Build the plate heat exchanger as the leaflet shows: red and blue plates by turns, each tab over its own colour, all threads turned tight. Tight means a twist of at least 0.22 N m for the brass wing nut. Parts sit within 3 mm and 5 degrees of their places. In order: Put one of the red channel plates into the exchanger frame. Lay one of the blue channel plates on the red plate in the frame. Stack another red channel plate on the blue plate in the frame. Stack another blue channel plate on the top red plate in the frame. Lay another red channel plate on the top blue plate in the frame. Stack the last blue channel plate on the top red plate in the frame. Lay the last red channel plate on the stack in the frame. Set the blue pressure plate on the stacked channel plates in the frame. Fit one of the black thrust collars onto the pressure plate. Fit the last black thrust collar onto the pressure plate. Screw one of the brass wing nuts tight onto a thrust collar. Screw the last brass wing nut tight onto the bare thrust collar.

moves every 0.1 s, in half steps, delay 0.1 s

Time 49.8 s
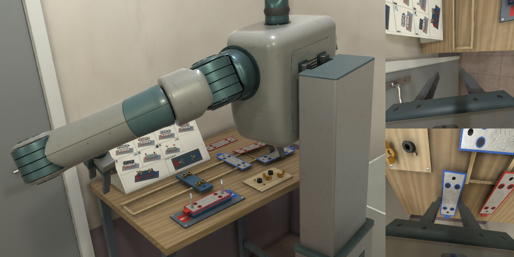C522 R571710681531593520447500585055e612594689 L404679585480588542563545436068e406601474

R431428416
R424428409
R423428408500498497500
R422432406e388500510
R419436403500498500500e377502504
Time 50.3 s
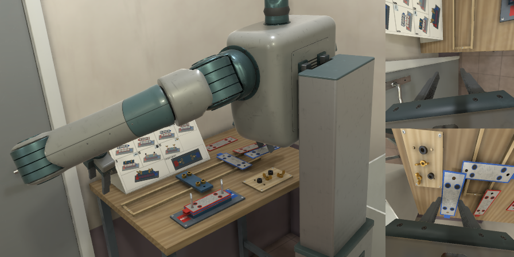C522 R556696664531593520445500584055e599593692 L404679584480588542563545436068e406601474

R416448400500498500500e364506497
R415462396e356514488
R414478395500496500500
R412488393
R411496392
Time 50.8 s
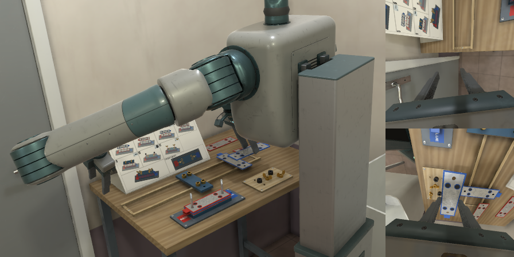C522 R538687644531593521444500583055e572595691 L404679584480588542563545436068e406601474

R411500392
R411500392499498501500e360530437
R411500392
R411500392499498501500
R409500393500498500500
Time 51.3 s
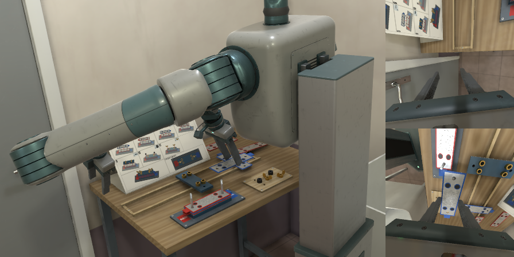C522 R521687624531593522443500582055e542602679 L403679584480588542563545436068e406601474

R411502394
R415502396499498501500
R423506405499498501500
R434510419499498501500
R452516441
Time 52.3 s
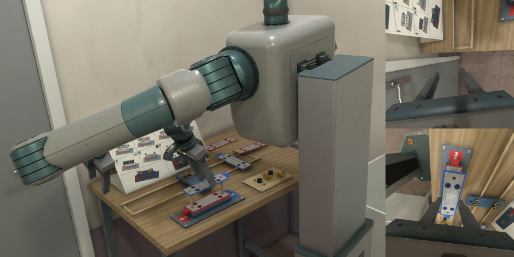C522 R496691595531593522442501581055e513611654 L404679584480588542563545436068e406601474

hold
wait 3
R504498502
R507498502
hold
hold
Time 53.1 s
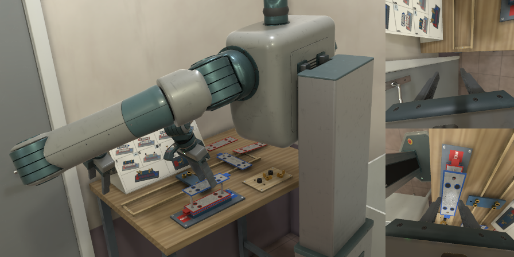C522 R496691595531593522441501581055e513611654 L403679584480588542563545437068e406601474

R503498500
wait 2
R501502499
R501506499500500503500
R501512499
R501516499
R501520499
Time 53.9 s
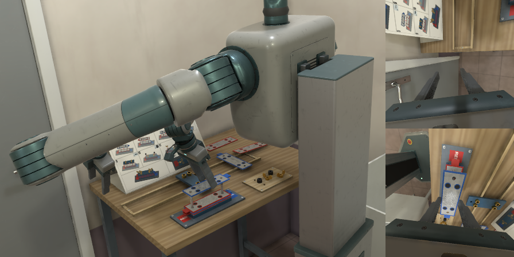C522 R496692595530593522441500581055e513612654 L403679584480588542563545437068e406601474

R503522500
R503524500
R503522500
R503514500
hold
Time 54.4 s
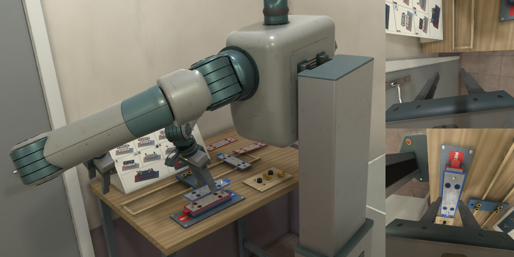C522 R496697595530593522442500581055e514614653 L403679584480588542563545437068e406601474

hold
R503500500
hold
hold
R503510500
R503522500
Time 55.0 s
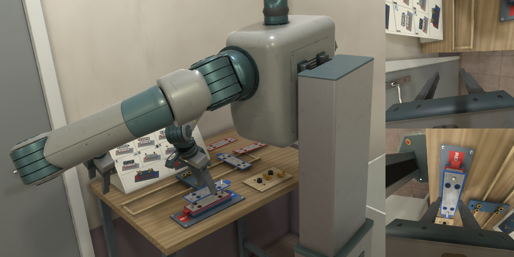C522 R496698595530593522441500581055e514615653 L403679584480588542563545437068e406601474

R503534500
R503538500
R503534500
R503524500
R503514500
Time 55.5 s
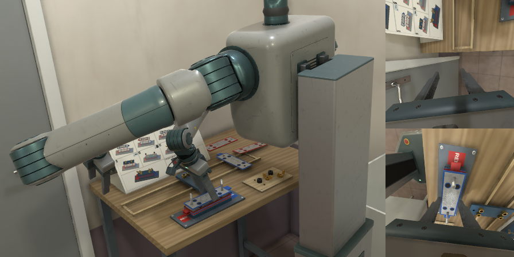C522 R496705595530593522442500581055e515618652 L403679584480588542563545437068e406601474

hold
hold
hold
hold
R503498500500500500513
hold
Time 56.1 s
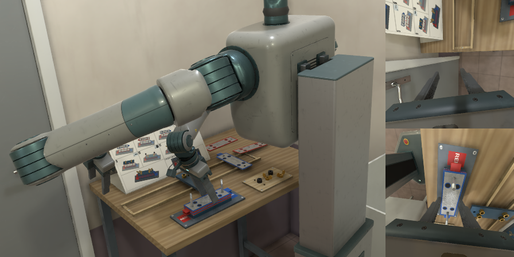C522 R496707595530593522441500581057e515619651 L403679584480588542563545437068e406601474

hold
hold
R503482500
R503452500
R503418506498500504500
R504394518497500506500
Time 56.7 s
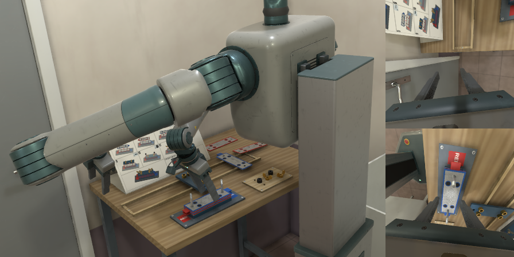C522 R496703595530593522441500581068e515618652 L403679584480588542563545437068e406601474

R507400545493500510500
R512426580488500514500
R516456609487500518500
R518480626487500518500
R516490633487500518500
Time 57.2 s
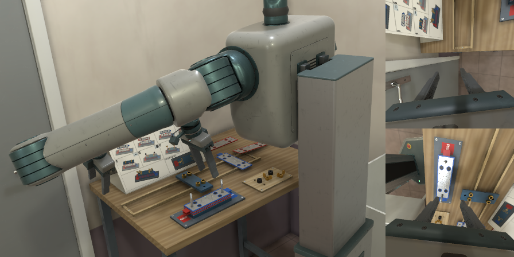C522 R497687605522596516441500581068e524606667 L403679584480588543563545437068e406601474

R518496635487500518500
R518498635487500518500e647464579
R518498635487500518500e645464566
R518498635487500518500e642466553
R518498635488500520500
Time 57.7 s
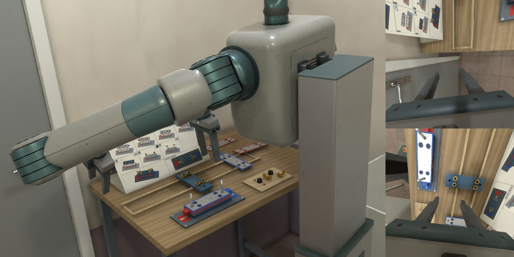C522 R501686636509599506441501581068e553599685 L403679584480588542563545437068e406601473

R516498636488500520500
R516498636488500520500
R518498635490500518500
R518498635488500517500
R516498633488500520500
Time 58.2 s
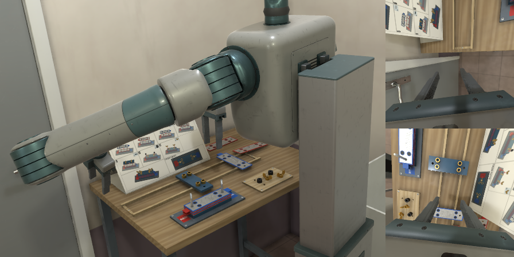C522 R504686664496600497441500581068e581594692 L404679584480588542563545436068e406601473

R515498635488500520500
R515498635488500520500e559492499
R518498635488500517500
R518498635490500518500
R516498633488500520500
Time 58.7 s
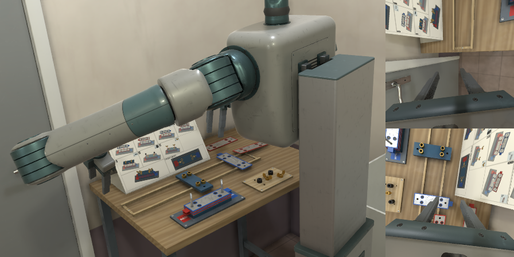C522 R507686692484598487441501581068e597592692 L404679584480588542563545436068e406601473

R515502632488500520500
R515508632488500520500
R515530623488500520500
R513556606490500518500
R509582582491500517500
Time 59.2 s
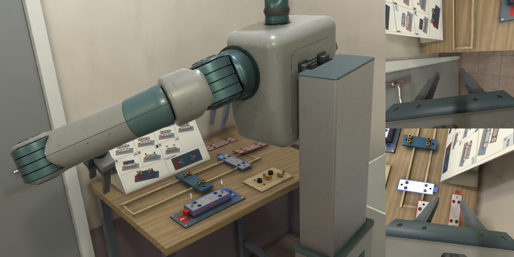C522 R510689719471593477441501581068e598596691 L404679584480588542563545436068e406601473

R507596557493500513500
R505584531496500510500
R502552514
hold
R501506499
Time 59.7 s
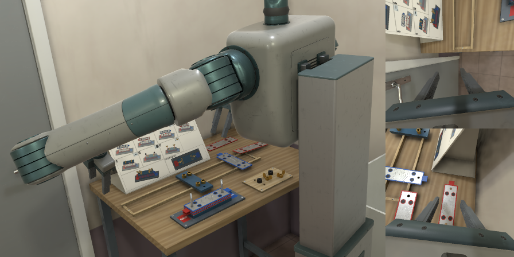C522 R511705729463589473441500581068e587609688 L404679585480588542563545436068e406601473

hold
hold
R499518496
R499536496
R500546494
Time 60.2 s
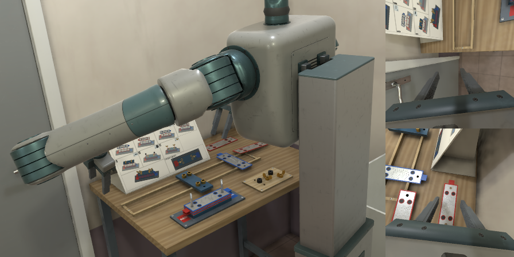C522 R511707729463589473441500581068e586610688 L404679584480588542563545436068e406601473

R500544494
R502534496
R500524497
R501514499
hold
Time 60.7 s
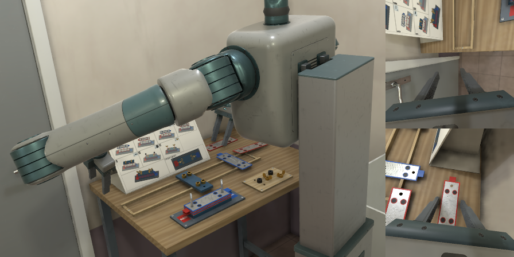C522 R510715729463589473441500581068e581616685 L404679585480588542563545436068e406601473

hold
R502500496
hold
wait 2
R502500496500500500474
hold
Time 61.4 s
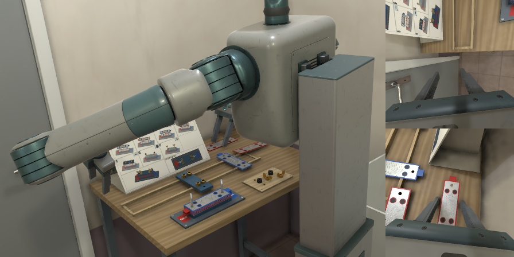C522 R510715729463589473441500581068e581616685 L404679584480588542563545436068e406601473

hold
hold
R503486494
R506462492
R515432481
R528406463
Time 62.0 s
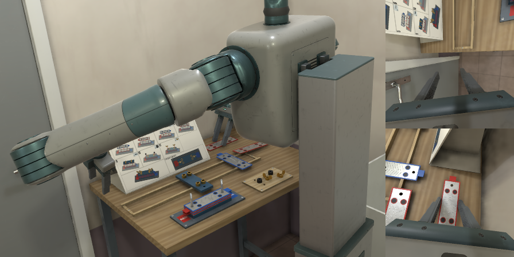C522 R510714728464589473441500581055e583615686 L404679585480588542563545436068e406601473

R540394443e611424521
R544388428e617418513
R538396409
R523416387
R503442370
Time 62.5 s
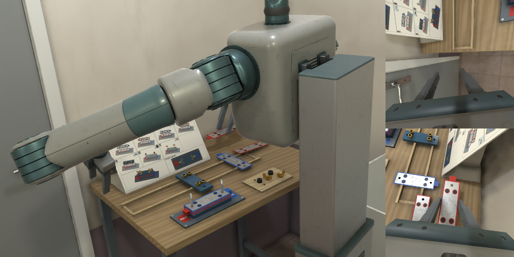C522 R517694718463589474441499581055e606600689 L404679584480588542563545436068e406601473

R487466358
R475484355
R470492352
R467496352
R467498352e482506504
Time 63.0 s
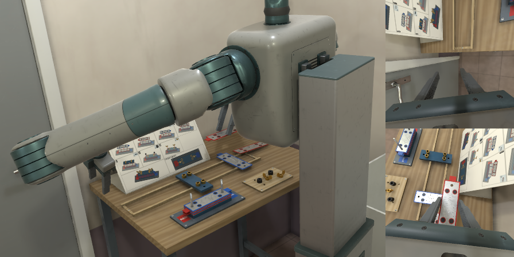C522 R515687690464589474441500581055e616594688 L404679584480588542563545436068e406601474

R467498352e472510505
R465498353e462516506
R467498355e456522506
R467498355e446530504
R468498353e439536503
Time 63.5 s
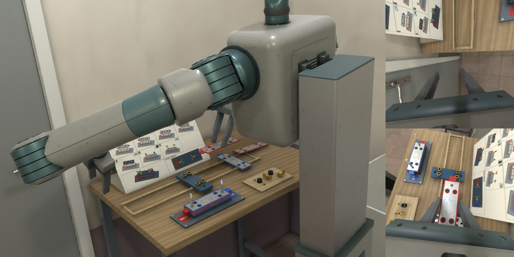C522 R508687661464589474441500581055e611597689 L404679584480588542563545436068e406601474

R468498353e428544500
R468498353e419550497
R467498355
R467498355
R467496355
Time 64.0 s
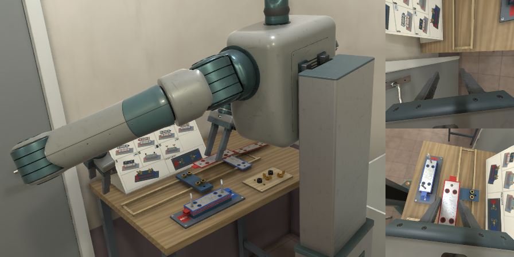C522 R501687634464589474441500581055e597606689 L404679584480588542563545436068e406601474

R468498356
R468500356e385574460
R471504368e391570455
R477510386e406564454
R487514416e436552462
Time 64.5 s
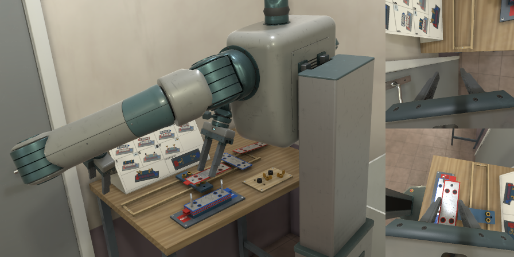C522 R494688605464589473441500581055e575621682 L404679584480588542563545436068e406601474

R496516452e467534474
R500514480e489518486
Re499506496
hold
R503500500
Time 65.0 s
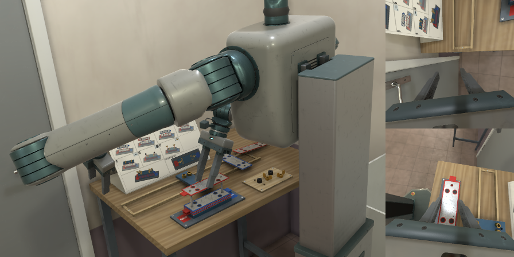C522 R491691591464589473441500581055e567629677 L404679584480588542563545437068e406601474

hold
hold
R503504500
R504508502
R504514502
R504518502
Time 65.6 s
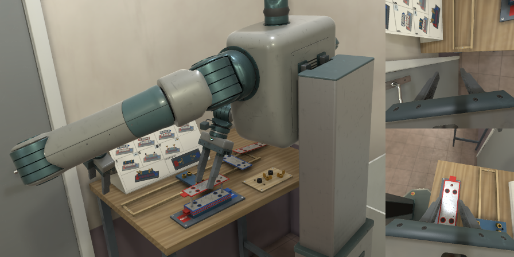C522 R492692591464589473441500581055e567629677 L404679584480588542563545437068e406601473

R503522500
R503522500
R503522500
R503520500
R503514500
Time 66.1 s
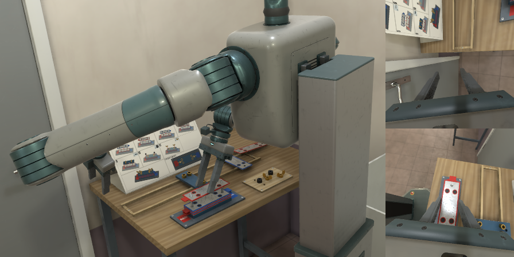C522 R492697591464589473441500581055e569631676 L403679584480588542563545436068e406601473

hold
hold
hold
hold
R501508499
R501516499
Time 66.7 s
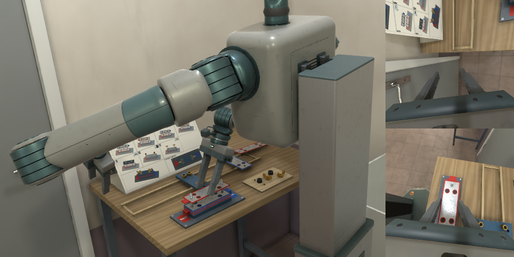C522 R492698592464589473441500581055e569632675 L403679584480588542563545437068e406601473

R501528499500502500500
R503534500e502508493
R503532500e502508493
R503524500500500500500
R503514500
